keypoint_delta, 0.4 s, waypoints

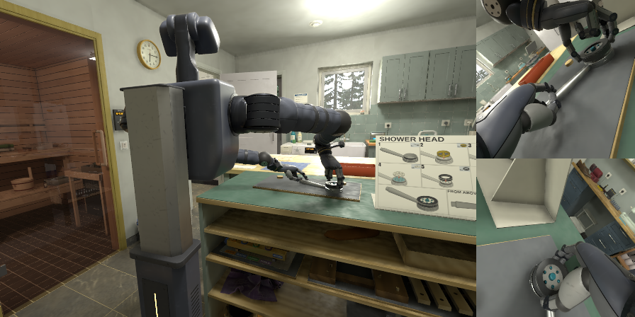R 437 294 1008, 0 100 0, 14 0 -99, 68, tips 14 5 124, 24 88 126, 6 88 125, -10 41 57, -22 41 52. L 286 326 1118, 35 93 11, -88 36 -31, 0, tips 33 -78 95, 29 -110 121, 5 -40 64, -10 -38 59, -22 -37 55. Base. Camera 345, -1 16 99, 100 3 0

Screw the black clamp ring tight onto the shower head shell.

R502500500539501479460500518t502523498i499490500m500489498r500502499l500501499 L501504501495501499495502499t500500500i500508503m500500500r500500500l500500500 B500500500
